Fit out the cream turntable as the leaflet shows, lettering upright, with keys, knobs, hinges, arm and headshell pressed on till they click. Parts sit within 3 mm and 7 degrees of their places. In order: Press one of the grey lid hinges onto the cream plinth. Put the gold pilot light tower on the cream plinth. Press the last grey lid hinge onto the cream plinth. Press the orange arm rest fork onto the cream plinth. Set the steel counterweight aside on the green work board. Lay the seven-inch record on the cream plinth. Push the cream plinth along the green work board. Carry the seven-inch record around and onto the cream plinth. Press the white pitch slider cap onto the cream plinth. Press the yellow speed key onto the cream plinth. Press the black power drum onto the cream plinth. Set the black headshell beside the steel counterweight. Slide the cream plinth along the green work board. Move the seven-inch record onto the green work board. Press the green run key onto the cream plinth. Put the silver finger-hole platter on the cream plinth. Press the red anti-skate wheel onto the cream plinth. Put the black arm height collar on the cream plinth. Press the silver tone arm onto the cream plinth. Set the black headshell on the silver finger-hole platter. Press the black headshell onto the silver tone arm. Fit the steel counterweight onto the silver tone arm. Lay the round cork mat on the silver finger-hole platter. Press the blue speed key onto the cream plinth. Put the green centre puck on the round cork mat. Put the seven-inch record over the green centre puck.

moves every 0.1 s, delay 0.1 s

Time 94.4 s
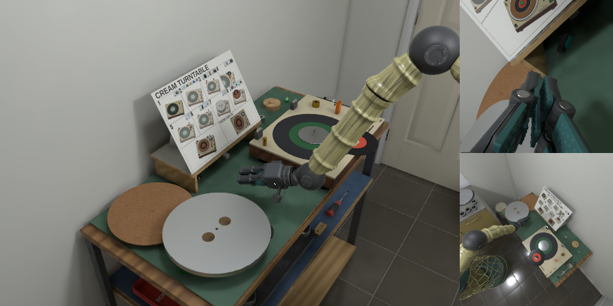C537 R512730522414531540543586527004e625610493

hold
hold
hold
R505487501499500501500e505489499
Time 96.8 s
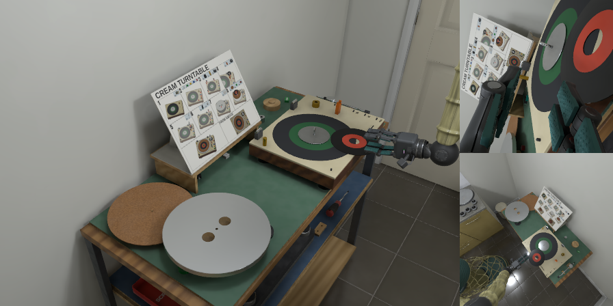C537 R629719555419517557517598494044e695592546

R546506514497504504500e533510518
R529514509
R513522504500501501500
R503525501
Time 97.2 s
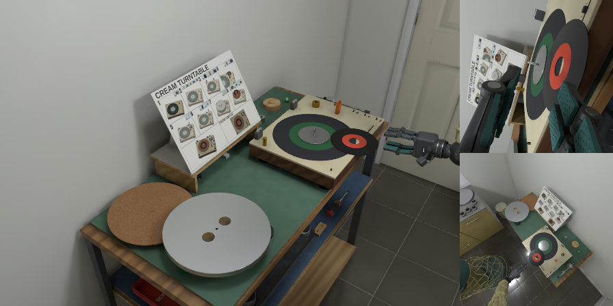C537 R643723559421516559513599491044e703596551

R500523500
R500513500
R500504499
hold
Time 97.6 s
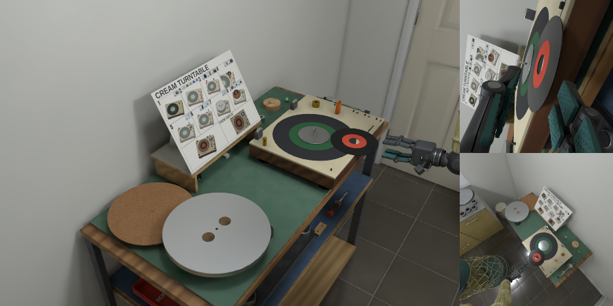C537 R643731560421515559512599491044e701606556

hold
hold
hold
R493503503
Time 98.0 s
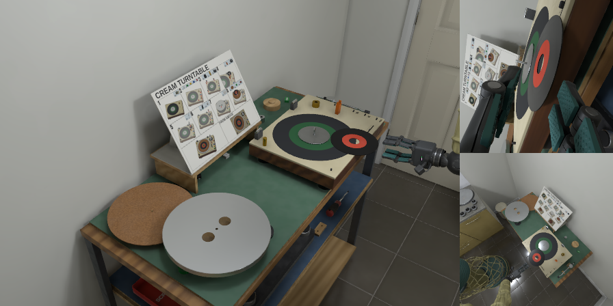C537 R643731559421516559513599491044e701606556

R486505507
R482505511e490502498
R481503512e490500497
R482501512e493499497
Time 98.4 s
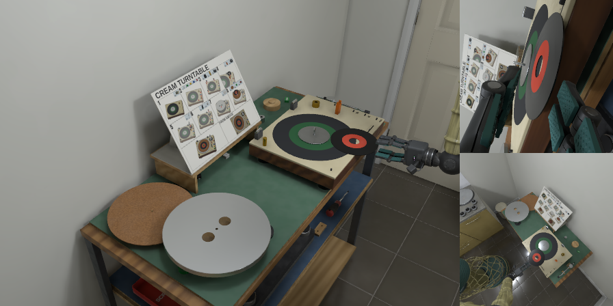C537 R637733563421516559513599491044e699607556

R484500511e494499497
R490499506
R497500501
hold
